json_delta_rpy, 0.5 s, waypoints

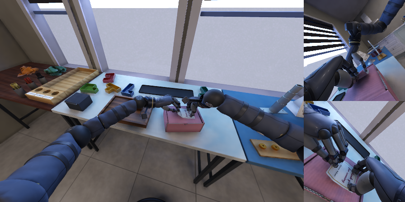R 578 -193 99, 2 0 -100, 100 7 2, 33, tips 15 22 125, 21 70 125, 5 71 125, -13 72 122, -27 74 109. L 568 -113 120, 6 -74 -67, -5 66 -75, 0, tips 16 -41 124, 21 -52 125, 4 -53 125, -13 -50 121, -27 -50 109. Base. Head 4 41. Camera 132 5 557, 76 5 -65, 6 -100 0

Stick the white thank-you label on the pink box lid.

{"right": {"position": {"x": -0.7, "y": 0.0, "z": -7.4}, "rotation": {"roll": -0.1, "pitch": 1.0, "yaw": 0.1}, "grip": 0.39, "thumb": {"thumb_x": 0.1, "thumb_y": -0.4, "thumb_z": -0.8}, "index": {"index_x": -0.4, "index_y": 7.2, "index_z": 1.0}, "middle": {"middle_x": -1.0, "middle_y": 1.0, "middle_z": 1.0}, "ring": {"ring_x": 0.0, "ring_y": -0.1, "ring_z": 0.0}, "little": {"little_x": -0.1, "little_y": -0.2, "little_z": 0.0}}, "left": {"position": {"x": 0.8, "y": 1.4, "z": -0.6}, "rotation": {"roll": 1.5, "pitch": 0.1, "yaw": 0.1}, "grip": 0.06, "thumb": {"thumb_x": -0.3, "thumb_y": 5.3, "thumb_z": 0.3}, "index": {"index_x": 0.1, "index_y": -4.6, "index_z": 0.3}, "middle": {"middle_x": -0.1, "middle_y": -5.4, "middle_z": 0.3}, "ring": {"ring_x": 0.0, "ring_y": -5.4, "ring_z": 0.0}, "little": {"little_x": 0.1, "little_y": -5.3, "little_z": 0.0}}, "head": {"pan": 0.1, "tilt": 0.0}}
